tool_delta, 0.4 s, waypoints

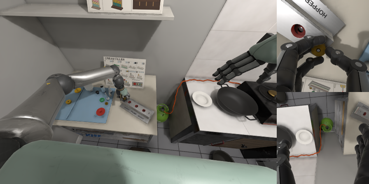R 377 244 244, 0 100 0, -99 0 10, 126, tips 0 -75 145, 23 74 147, 0 74 147, -23 74 147. L -130 702 451, 5 100 0, -100 5 -2, 23, tips 0 13 142, 23 -4 141, 0 -28 147, -23 -4 142. Base. Camera 1604, 0 80 60, 100 0 0

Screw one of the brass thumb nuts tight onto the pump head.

R500500500t500500500i500500500m500500500r500500500 L498499500500502536485t500482492i500500500m500528492r500501500 B500500500
